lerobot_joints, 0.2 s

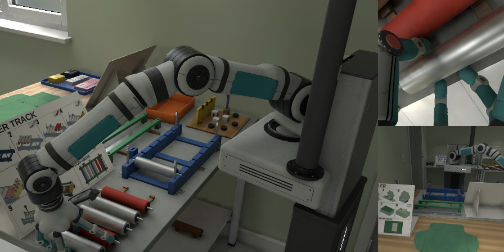R joints -62 67 59 -12 68 -33, 402 535 33, 6 -30 -95, -17 94 -31, 49, tips 0 -33 147, 113 -37 129, 19 27 146, -19 26 146, -113 -36 129. Torso joints 692. Base. Camera -289 1046 756, 51 -75 -42, -81 -58 7
{"j1.pos": -61.7, "j2.pos": 67.1, "j3.pos": 58.9, "j4.pos": -11.9, "j5.pos": 68.4, "j6.pos": -32.7, "grip.pos": 31, "thumb_x.pos": 0.0, "thumb_y.pos": -33.1, "thumb_z.pos": 146.9, "index_x.pos": 112.7, "index_y.pos": -36.9, "index_z.pos": 129.1, "middle_x.pos": 18.9, "middle_y.pos": 26.6, "middle_z.pos": 146.5, "ring_x.pos": -18.9, "ring_y.pos": 25.5, "ring_z.pos": 146.0, "little_x.pos": -113.1, "little_y.pos": -36.2, "little_z.pos": 129.0, "t1.pos": 691.9, "forward.pos": 0.0, "left.pos": 0.0, "turn_left.pos": 0.0}

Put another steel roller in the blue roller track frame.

{"j1.pos": -61.7, "j2.pos": 67.2, "j3.pos": 58.9, "j4.pos": -11.9, "j5.pos": 68.5, "j6.pos": -32.8, "grip.pos": 25, "thumb_x.pos": 0.0, "thumb_y.pos": -26.8, "thumb_z.pos": 146.9, "index_x.pos": 112.9, "index_y.pos": -37.0, "index_z.pos": 129.5, "middle_x.pos": 16.5, "middle_y.pos": 23.2, "middle_z.pos": 146.5, "ring_x.pos": -17.4, "ring_y.pos": 23.1, "ring_z.pos": 147.0, "little_x.pos": -113.3, "little_y.pos": -36.2, "little_z.pos": 129.3, "t1.pos": 691.8, "forward.pos": 0.0, "left.pos": 0.0, "turn_left.pos": 0.0}
